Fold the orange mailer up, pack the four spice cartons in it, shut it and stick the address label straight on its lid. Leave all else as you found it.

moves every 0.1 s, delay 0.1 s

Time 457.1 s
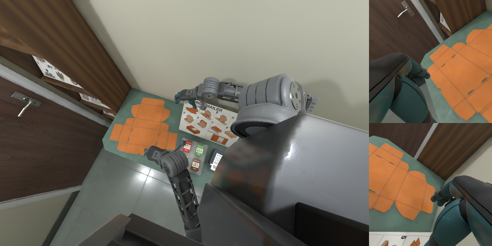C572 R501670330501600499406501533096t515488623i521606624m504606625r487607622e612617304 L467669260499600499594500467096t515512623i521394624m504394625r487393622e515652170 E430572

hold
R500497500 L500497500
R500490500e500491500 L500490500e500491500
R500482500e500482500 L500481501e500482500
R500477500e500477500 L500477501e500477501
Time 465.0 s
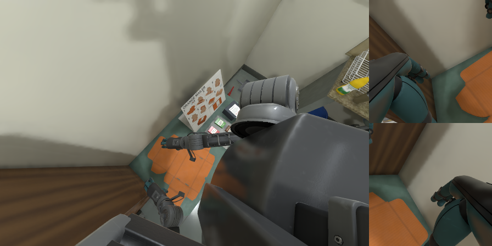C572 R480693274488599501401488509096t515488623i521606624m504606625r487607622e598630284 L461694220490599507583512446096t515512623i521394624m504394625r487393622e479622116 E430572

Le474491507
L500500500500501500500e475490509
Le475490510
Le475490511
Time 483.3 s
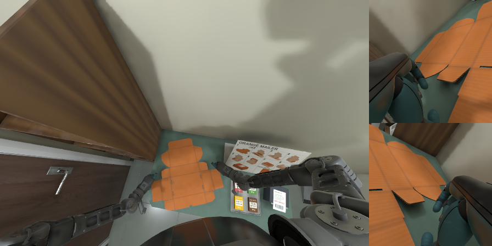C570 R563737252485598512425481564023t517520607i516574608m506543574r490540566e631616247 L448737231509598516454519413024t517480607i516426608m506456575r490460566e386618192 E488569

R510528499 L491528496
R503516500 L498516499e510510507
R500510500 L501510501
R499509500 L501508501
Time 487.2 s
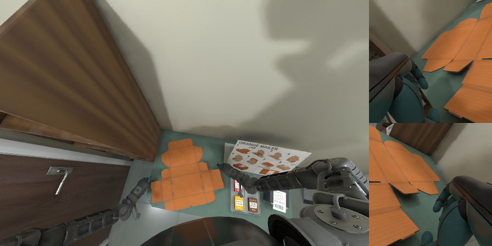C570 R570735251483597515427477564023t517520606i516574608m506543574r490540566e633613245 L442735227511597520455523414024t518480607i516426608m506456575r490460566e384615190 E488569

Lt499500500
R500501497 L502501498
R496502483499499499500 L510502485499501501500
R491503466498498498500 L520503471498502501500
R489503457498498498500 L526503463498502501500e508510494
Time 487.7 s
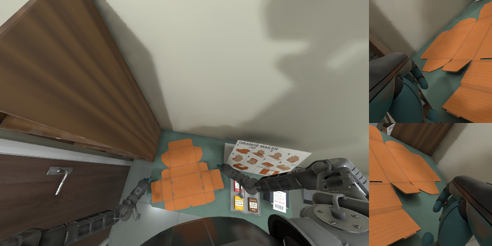C570 R569735248483597515426477564023t516520606i516574608m506543574r490540566e633614244 L443735225510597520455522414024t516480606i516426608m506456575r490460566e384615189 E488569

R489503457499498498500 L527503463498502501500
R489504458499498498500 L526504465498502501500
R488504457498497498500 L526504463498502501500
R488505458498497498500e490515490 L526505464498502502500
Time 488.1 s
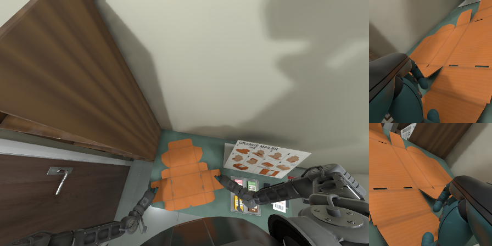C570 R565737230486598512424481562023t516520606i516574608m506543574r490540566e631619239 L455737210509598517452519415024t516480607i516426608m506456575r490460566e388620186 E488569

R486508462498498498500 L527508469498502502500
R482519473498499498500 L526519481497501502500
R481527485497499497500 L524527492496501502500
R487523495 L515523500
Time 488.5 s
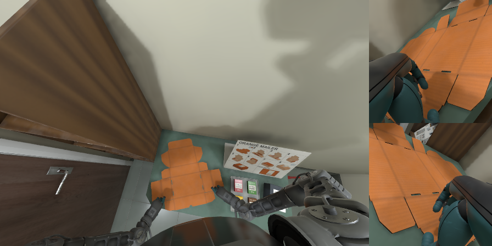C570 R559741214488599509421485560023t516520606i516574608m506543574r490540566e626626234 L466741197507599513449515415024t516480607i516426608m506456575r490460566e395627182 E488569

R495514499499500499500 L505514501
R499510499 L500510500
R500509500 L501509501
hold
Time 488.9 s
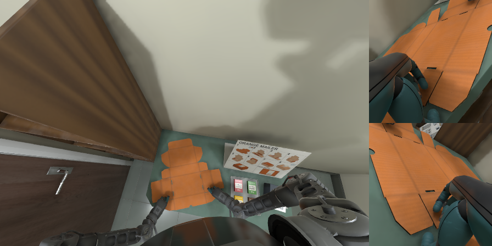C570 R556749213490599507421488560023t516520606i516574608m506543574r490540566e620632232 L470749197506599511449512415024t516480606i516426608m506456575r490460566e401632183 E488569

R500503501
L500503502t501501501
Rt502498502 Le502502505
Lt502502502
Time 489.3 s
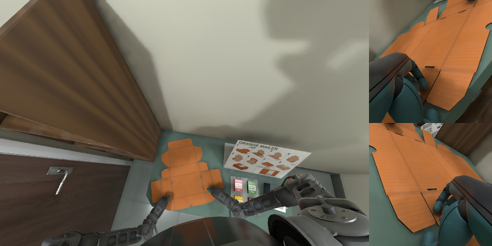C570 R556750212491599507421489560022t515521605i516574608m506543574r490540566e619632232 L470750196506599510448512415023t515479605i516426608m506456575r490460566e402633183 E488569

hold
Rt502498502
R497501501 L503502502t502502502
R494501500t502497502 L506501502
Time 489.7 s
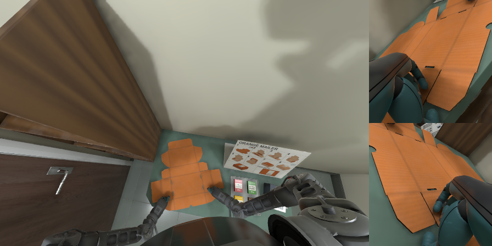C570 R556750212491599507421489560023t516521606i516574608m506543574r490540566e619632232 L470750196506599510448511415024t516480606i516426608m506456575r490460566e402633184 E488569

R492501499t503498502 L508501503t502502502
R492501499t503498502 L508501502
R494501499 L506501501
Lt503501502
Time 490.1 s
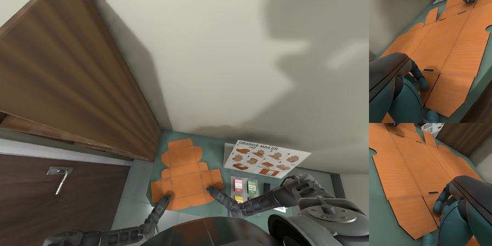C570 R554749212491599507421489560025t515519607i516574608m506543574r490540566e619633232 L472749197505599510448511415025t514481606i516426608m506456575r490460566e402633184 E488569

Rt505500501 Lt505500502
hold
Lt506499501
R497501499t506501501 L502501500
R497499499501501502500 L502500500t507498501
R498497499505501506500t506502501 L502497499506499496500
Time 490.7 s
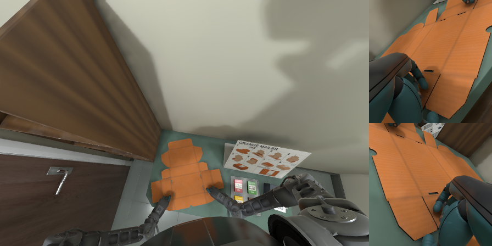C570 R553749212491599507421489560025t515518607i516574608m506543574r490540566e619633232 L472749197506599510448512415026t515482607i516426608m506456575r490460566e402633184 E488569

R498494498508501511500t506503500 L502494499512499492500t506497500
R498491497510500514500 L503491497514500490500
R497488498510500514500t505504499 L504488499514500490500
R495485498508500512500t505505498 L505485500512500492500t505495498
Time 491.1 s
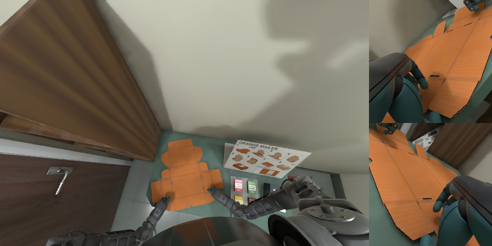C570 R553746213477595518423470557027t517517608i516574608m506543574r490540566e618634230 L472746197515596525450529419027t517483608i516426608m506456575r490460566e403634183 E488569

R492483498506501509500 L508483500510499493500t505494498
R489483498504501506500t505506498 L511483501t505494498
R486484498t505506498e501499503 L514484502t505494498
R483486498 L516485504
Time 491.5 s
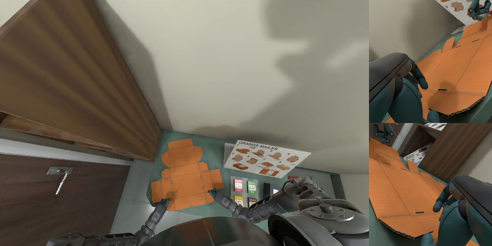C570 R552739212467591525427459554024t516519606i516574608m506543574r490540566e619633228 L474739198521591535452541422025t516481606i516426608m506456575r490460566e403634182 E488569

R484488500500501501500 L515488504
R496495503498501497500 L502495502497500502500t505498501
R511502505495501493500t503501501 L488502500493500505500t504500501
R519512505493500491500t500499502 L480512499491499506500t500501502
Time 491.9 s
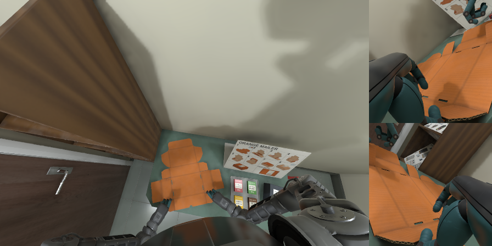C570 R549736212470593523426463556020t521523605i516574608m506543574r490540566e621632230 L476736198519593532451538421021t521477605i516426608m506456575r490460566e401632181 E488569

R520519504493500492500t496497502 L480519497491499505500t496503501
R512514504496500495500 L488514498494500503500t495503501
Rt497498500 L495505499
R501500500t498499500
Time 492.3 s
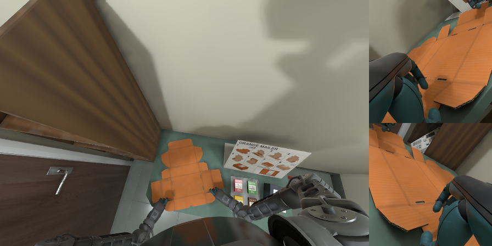C570 R556741213479597515423474558023t518521607i516574608m506543574r490540566e623630232 L470741197514596522450526417023t518479607i516426608m506456575r490460566e398630182 E488569

L500500500
R499498500t499495501i499505501
R491485501498500497500t499490510i498514514
R482473503497498494500t499485516i499515517
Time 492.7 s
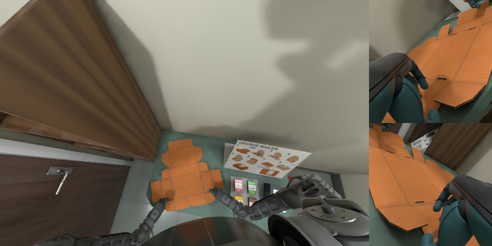C570 R555740213480597515423475558028t516517608i516577610m506543574r490540566e623629232 L469741197514597522450526417024t517480607i516426608m506456575r490460566e398630182 E488569

R473475508497493493500t500485514e508489514
R465484510497489493500t502491507i501505504e498497518
R459490513497487493500t500497502
R458492513497486493500t500499500
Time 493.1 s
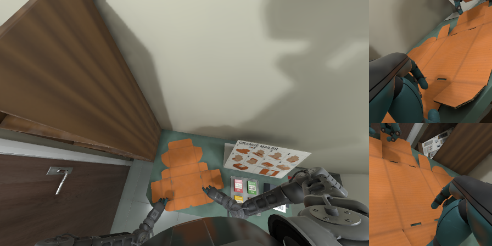C570 R543731216489599509415486550052t517501624i515592625m506543574r490540566e626625237 L469741197514596522450526417024t517480607i516426608m506456575r490460566e398630182 E488569

R458494515497486493500t499499500
R458498515498487493500t499499500e473511526
R460506512498490494500e467514523
R464516510499494496500e464516515
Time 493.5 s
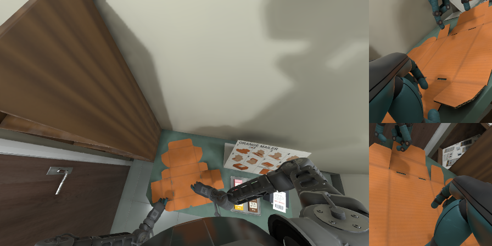C570 R526730222499600504406497533053t515500624i515593626m506543574r490540566e617629246 L469741197514596522450526417024t517480607i516426608m506456575r490460566e398630182 E488569

R469526508
R473530507
R484526503499500500500
R495519501
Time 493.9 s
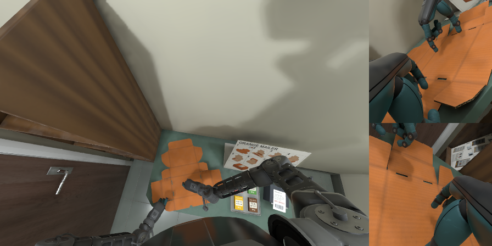C570 R513741225501600504404500530053t515500624i515593626m506543574r490540566e603637249 L469741197514597522450526417024t517480607i516426608m506456575r490460566e398630182 E488569

R502516500
R501514499
R501510501
hold
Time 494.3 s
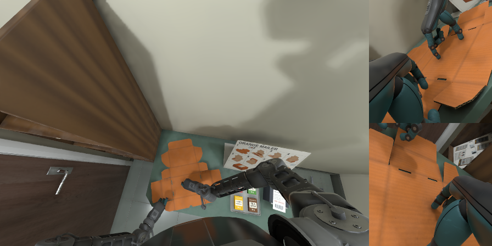C570 R512745225500600503404499529055t514498624i514591625m506543574r490540566e599639246 L470742197514596522450526417024t517480607i516426608m506456575r490460566e398630182 E488569

Rt502504501i501502500
Ri501503500
Rt502505501 L500501500499500501500
Ri501504500 L501511500497500502500
Rt502506501 L504519500496500503500
L512513502497500502500
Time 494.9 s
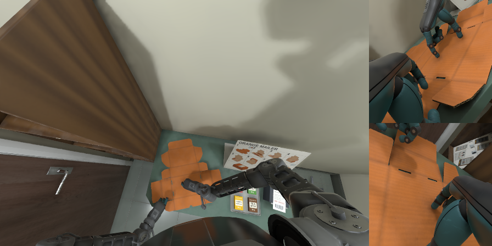C570 R512745225500600503404499529055t514498624i515591626m506543574r490540566e599639246 L470744197512597521450524417024t517480607i516426608m506456575r490460566e399631182 E488569

Rt502506501i501504499 L520500503e509507504
Rt502507501i501504499 L521485503503500498500
Rt503507501 L520475503506500496500
Ri501504500 L522476503507500496500
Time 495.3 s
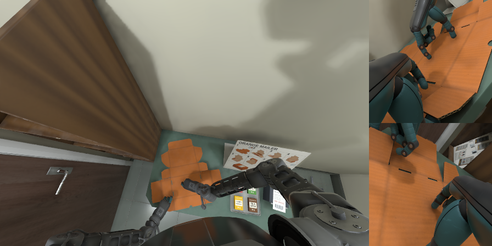C570 R512745225501600502404500529054t514499624i515593625m506543574r490540566e599639246 L477745198512597520450523417024t517480607i516426608m506456575r490460566e403634183 E488569

Rt503507501 L529483504507500495500
Rt503508501 L534494505508500495500t500500499
L533506505507500496500
L528519505506500497500
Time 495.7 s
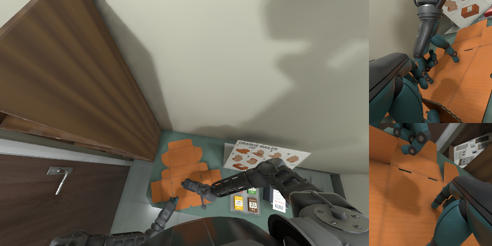C570 R512745225501600502404500529054t514499624i515593625m506543574r490540566e599639246 L489738201518594530451535420024t516480607i516426608m506456575r490460566e407636182 E488569

R501510501i502504500 L521525503504500497500
Rt504508501 L511518501502500498500
L502504500
L494485500499499501500
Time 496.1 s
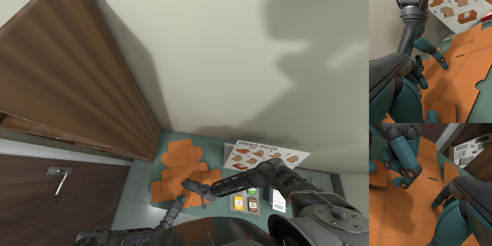C570 R513745225501600503404500529054t515499624i515593625m506543574r490540566e599639246 L499745202522591536453542423024t514480606i516426608m506456575r490460566e420643182 E488569

Rt503509501 L490466499498500502500
L482457497495500503500t502500501e456477499
L476460496493500504500t500500501
Rt503509501 L467469495493500505500
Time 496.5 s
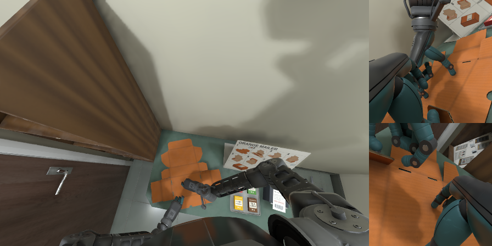C570 R513745225501600503404500529054t515500624i515593626m506543574r490540566e599639246 L495734202519593532452537421024t517480606i516426608m506456575r490460566e408637181 E488569

L462478493494500504500t499500500
L473489496496500502500
Ri501504499 L490496498
hold
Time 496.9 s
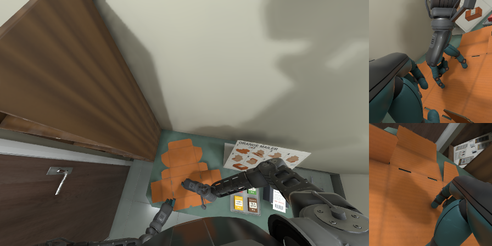C570 R513745225501600503404500529054t515499624i515593626m506543574r490540566e599639246 L482724199514596523450527418024t516480607i516426608m506456575r490460566e394626180 E488569

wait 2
Rt504510501
L498500499
hold
Ri500503500
L498500499
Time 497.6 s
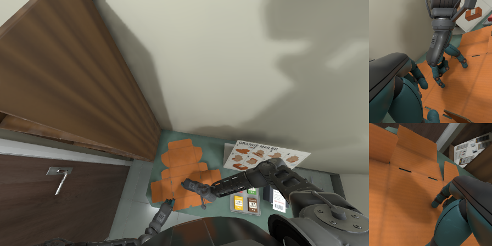C570 R513745225501600502404500529054t515500624i515594625m506543574r490540566e599639246 L482724199514596523450527418024t516480607i516426608m506456575r490460566e394626180 E488569

hold
Ri501502500 L498500499
L494503508
L487507525499500501500
Ri501502501 L481510538
L479510542499500501500e493495519
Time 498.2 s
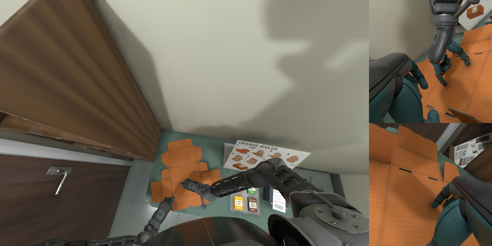C570 R513745225501600502404500529054t515500624i515594625m506543574r490540566e599639247 L480725204514596523450527418024t516480607i516426608m506456575r490460566e393625181 E488569

L479511540498500501500
Rt503509501 L479511541498500501500
Rt501513501i500493501m500500499r500500498 L479511540498500501500
Rt501521500i501483500m500500497r500500497 L479510541498500501500
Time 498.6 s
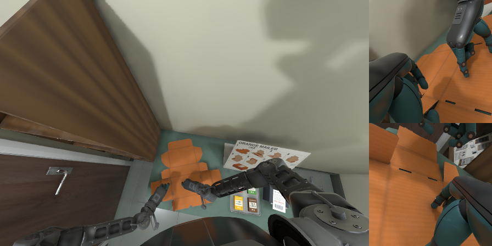C570 R513745225500600503404500529053t515500624i515593626m506543574r490540566e599639246 L471730221513597521450524417024t516480607i516426608m506456575r490460566e391623189 E488569

Rt502530499i502474500r500500497 L480513540498500502500
Ri502474499m500500497r500500497 L482516538e504503519
Rt502523499i502480499m500500497r500500497 L487525529
Rt502510500i502491499m500500497r500500497 L494536515
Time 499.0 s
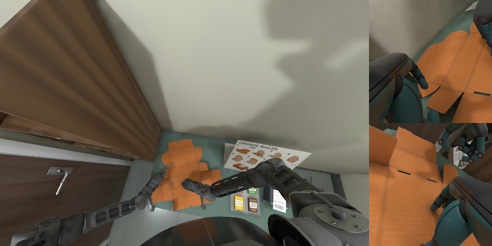C570 R512745225500600502404499529039t514509625i514585627m506543571r490540563e599639246 L463736238511598518449521416024t516480607i516426608m506456575r490460566e391623195 E488569

Rt501501500i501498499m500500497r500500497 L505533504499500500500
Rt501498500i501502500m500500497r500501497 L517515502
Rt501495500i501504500m500500497 L521494504502500499500
Rt501493500i501506500m500501498r500501499 L521479502505500497500
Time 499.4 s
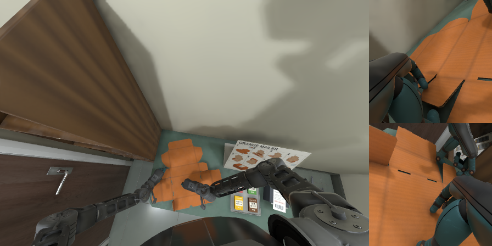C570 R512745225501600502404500529034t514513624i515582626m506544567r490541559e599639246 L464747243511598518449521416024t516480607i516426608m506456575r490460566e399630199 E488569

Rt501492500i501507500m500501500r500501501 L521475502507500496500
Rt500491500i500508500m500500502r500500502 L527479503507500496500
Rm500500503r500500503 L533489504507500496500e513510504
Rt501490501i500509500m500499504r500499503 L535501505507500495500t501500499
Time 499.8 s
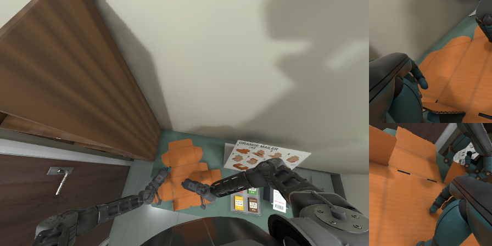C570 R512745225500600502404500530035t514512624i515582626m506544566r490542559e599639246 L474738245516595526450531419025t516481607i516426608m506456575r490460566e399631198 E488569

Ri500510500r500499503 L532513505507500496500
Rm500500503 L526524503505500497500
Rt501491500r500500502 L518523501503500498500t501499500
Rm500500502 L508513500t502500500
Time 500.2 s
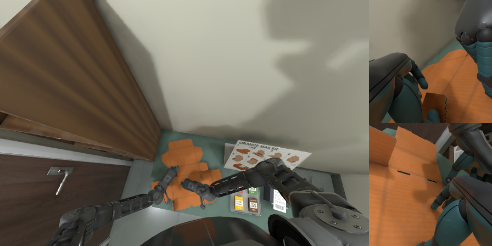C570 R511745225501600502404501529041t514511625i515591626m506543570r490540562e598639247 L487743247521591535452541422024t516480606i516426608m506456575r490460566e411638201 E488569

L500493499
Rr500500501 L495475499499499501500t502500500
Rt501491500 L489461498497499502500
L482458496493500504500t499500501e459473493
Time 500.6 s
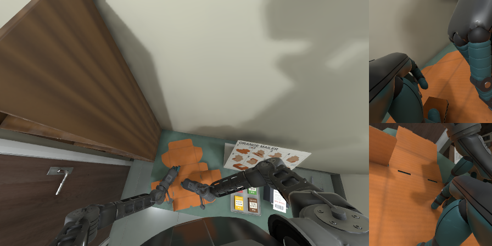C570 R511745225501600502404501529041t514511624i515592625m506543572r490541564e598639247 L488740248521591535453541422024t518480606i516426608m506456575r490460566e410638200 E488569

Rm500500501 L474464495492500504500e461470496
L465474494493500504500
L469485493495500503500t499500500
L485494497
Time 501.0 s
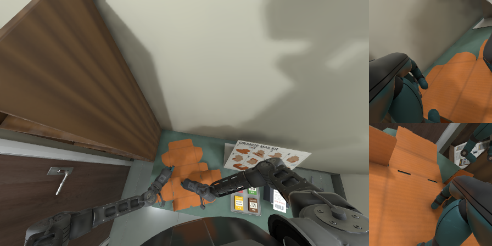C570 R511745225501600502404501529041t514511624i515591626m506543573r490541564e598639247 L477725245515595526451530418024t517480607i516426608m506456575r490460566e393626196 E488569

hold
hold
L501500499
hold
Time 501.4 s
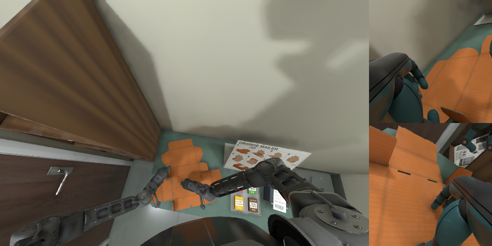C570 R511745225501600502404501529041t514511624i515591626m506543573r490541564e598639247 L473724245514596524451528418024t516480607i516426608m506456575r490460566e390623195 E488569

L493503494
L478509485499499500500
L467513478498498500500
L464514477499497501500
